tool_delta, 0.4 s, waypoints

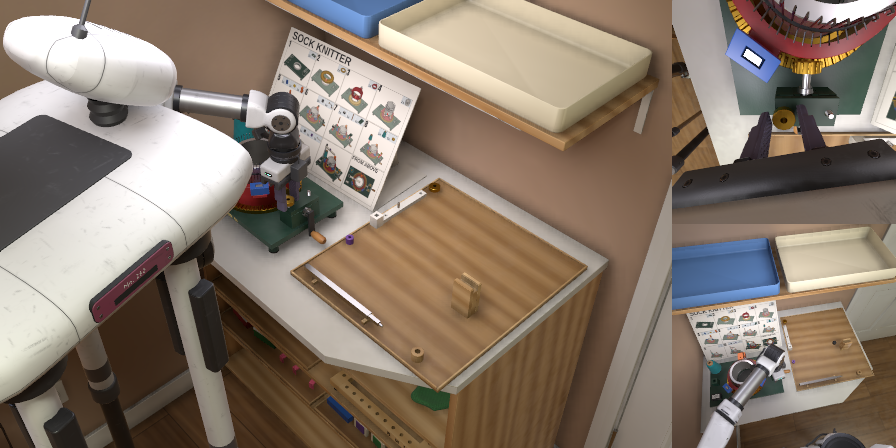R -125 1074 1310, -1 100 2, 57 -1 82, 33. Base. Camera 1179, -1 66 75, 100 2 0

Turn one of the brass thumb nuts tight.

R500500500500500495467
